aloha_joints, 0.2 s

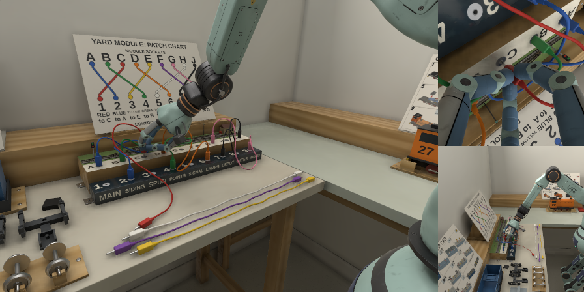R joints 1 38 103 94 32 -132, 601 117 93, 48 51 -71, 49 51 70, 4, tips 0 -5 144, 13 5 146, -10 4 146. Torso joints 271. Base. Camera -39 349 326, 76 -56 -33, -58 -81 4
[0.022, 0.663, 1.795, 1.639, 0.552, -2.310, 0.03, 0.000, -0.005, 0.144, 0.013, 0.005, 0.146, -0.010, 0.004, 0.146, 0.271, 0.000, 0.000, 0.000]

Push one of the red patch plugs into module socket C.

[0.022, 0.674, 1.792, 1.655, 0.554, -2.328, 0.00, 0.000, -0.002, 0.142, 0.000, 0.001, 0.140, 0.002, -0.002, 0.139, 0.271, 0.000, 0.000, 0.000]
